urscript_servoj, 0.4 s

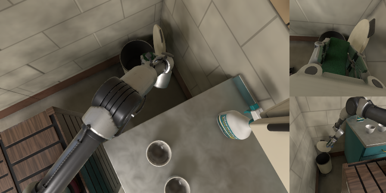R joints -25 75 68 72 35 68, 861 325 614, 10 64 -76, 97 -23 -7, 54. Camera 681 -1 1664, 6 14 -99, 89 -45 -1
servoj([-0.4382, 1.3152, 1.1792, 1.2653, 0.6028, 1.1938])
rq_move(132)

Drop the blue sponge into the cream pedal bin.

servoj([-0.5281, 1.5475, 0.9097, 1.2944, 0.5247, 1.2554])
rq_move(135)
